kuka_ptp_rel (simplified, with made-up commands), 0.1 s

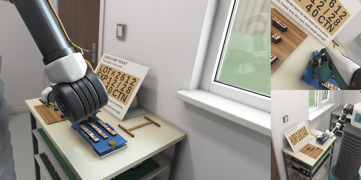R joints -31 22 106 -18 -75 96, 209 -434 26, 0 0 -100, 18 -98 -1, 10, tips 12 29 106, 19 64 107, 7 44 66, -9 40 59, -21 40 53. Torso joints 461. Base. Camera -512 -194 458, 78 -53 -33, -52 -85 11

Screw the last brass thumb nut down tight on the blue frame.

PTP_REL {A1 2.37, A2 -0.67, A3 -1.15, A4 0.81, A5 -4.55, A6 3.92}
GRIP(0.0)
